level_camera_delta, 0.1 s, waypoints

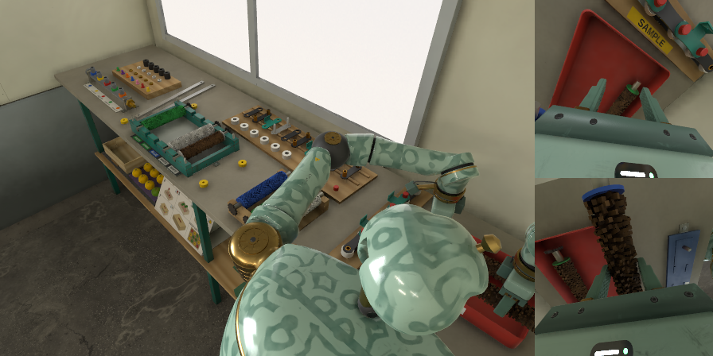R 516 755 438, 0 100 -1, -71 -1 -71, 47. L 438 755 672, 6 99 10, 41 -12 90, 60. Base. Camera 888, -1 66 75, 100 2 0

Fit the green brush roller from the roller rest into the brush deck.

R478498532500501500482 L430500530497477502500 B500500500
